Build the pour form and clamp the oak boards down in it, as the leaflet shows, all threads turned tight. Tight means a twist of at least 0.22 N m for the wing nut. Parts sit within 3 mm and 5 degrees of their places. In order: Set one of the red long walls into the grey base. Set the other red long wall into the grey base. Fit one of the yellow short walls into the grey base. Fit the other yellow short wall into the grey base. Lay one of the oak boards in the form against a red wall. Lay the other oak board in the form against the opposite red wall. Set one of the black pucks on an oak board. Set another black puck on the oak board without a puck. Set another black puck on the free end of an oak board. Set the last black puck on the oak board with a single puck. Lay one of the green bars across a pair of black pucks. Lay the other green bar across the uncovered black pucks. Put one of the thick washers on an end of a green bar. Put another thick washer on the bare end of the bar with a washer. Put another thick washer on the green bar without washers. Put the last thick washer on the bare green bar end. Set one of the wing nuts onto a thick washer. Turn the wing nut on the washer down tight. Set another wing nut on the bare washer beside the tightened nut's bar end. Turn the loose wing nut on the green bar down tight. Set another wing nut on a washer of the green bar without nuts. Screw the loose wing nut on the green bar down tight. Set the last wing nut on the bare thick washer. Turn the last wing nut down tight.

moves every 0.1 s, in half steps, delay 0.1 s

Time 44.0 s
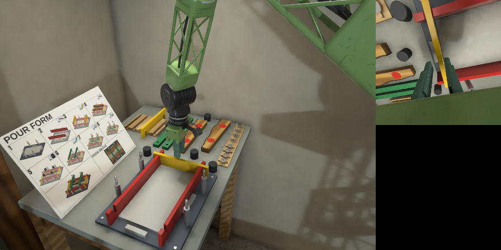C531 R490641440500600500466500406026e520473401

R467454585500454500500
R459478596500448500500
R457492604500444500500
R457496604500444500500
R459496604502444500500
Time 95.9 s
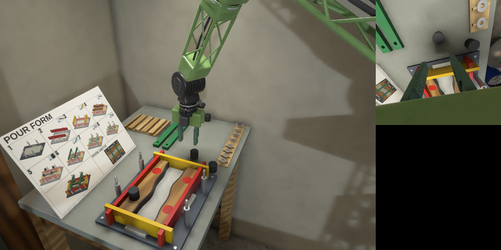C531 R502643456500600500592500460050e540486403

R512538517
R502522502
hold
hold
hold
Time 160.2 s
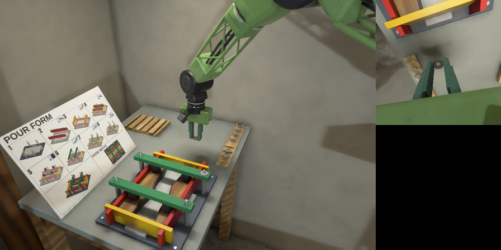C531 R501639454500600500409500541022e554497386

R404468453
R404468453
R404468453
R404468455
R404470455
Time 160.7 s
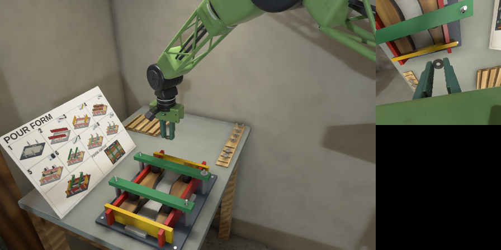C531 R476630442500600500409500541022e541498375

R408480456
R420496461
R448516476
R479530490
R496524500
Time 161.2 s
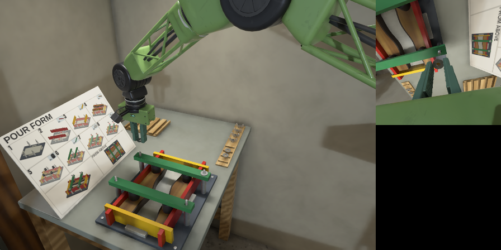C531 R457629432500600500409500541022e531506369

hold
hold
R500500500
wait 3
R500512500
R500526500
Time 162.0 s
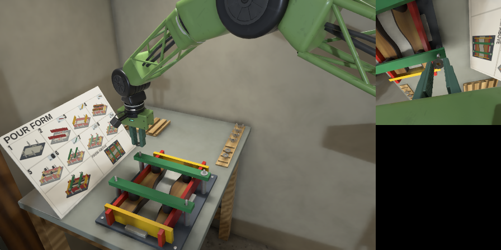C531 R456632433500600500409500541022e531507369

R500536500
R500536500
R500526500
R500518500
hold
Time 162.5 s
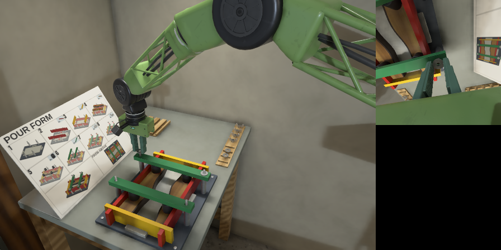C531 R456639433500600500409500541022e530512370

hold
hold
R500506500
R500512500
R500516500
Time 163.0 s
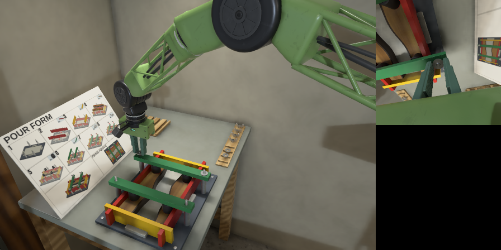C531 R456641432500600500409500541022e529513370

R500514500
hold
hold
hold
R500500500
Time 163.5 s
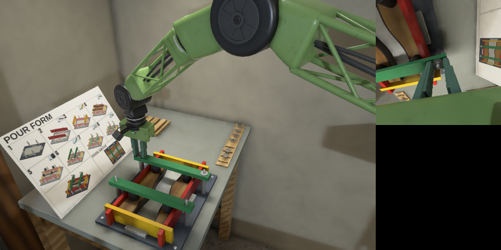C531 R456643432500600500409500541022e529514371

R500502500500500500510
R500500500500500500505
hold
hold
hold
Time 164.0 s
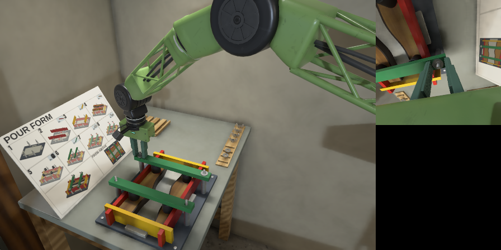C531 R456643432500600500409500541028e529514371

hold
R500484500
R502464500
R510436503
R525424511
R554436524
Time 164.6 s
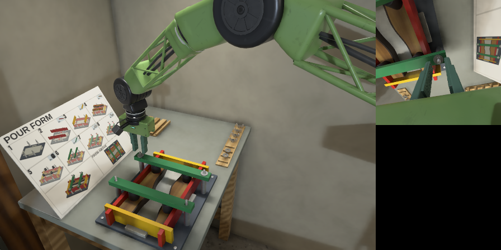C531 R458634433500600500409500541028e532505370

R583466533500500500504
R598498539
R602516541
R602526541
R602526541
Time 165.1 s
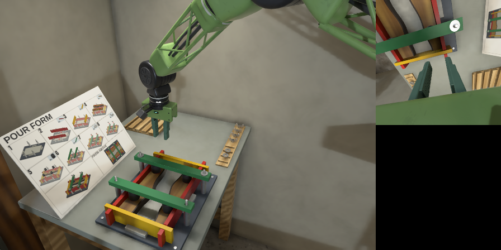C531 R481629442499600500409499541032e546494378

R602524541
R602524541
R602526541
R602526539
R602524541
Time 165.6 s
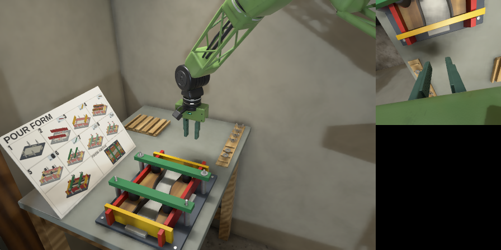C531 R508636453499600500409499541032e560492389

R602526541
R600526541
R596532539
R583548533
R564564525
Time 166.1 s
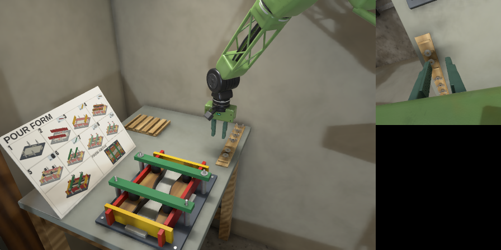C531 R534644464499600500409499541032e575494400

R533560514
R513544505
R502522502
R500508502
hold
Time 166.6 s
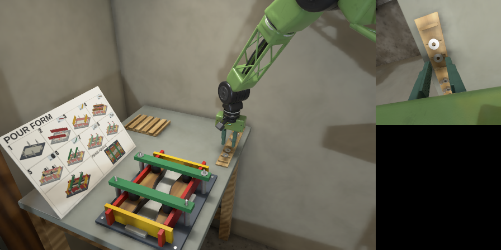C531 R541655466500600500409500540032e576501404

hold
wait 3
R500510498500500500496
R500522498
R500528500
R500524500
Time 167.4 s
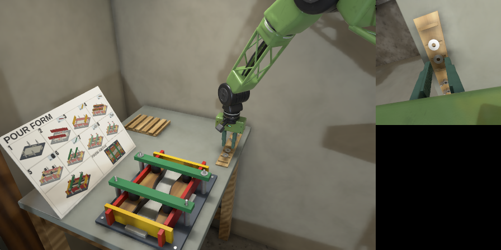C531 R541658466500600500409500540028e576504405

R500520500
R500518500
R500512500
hold
R500502500
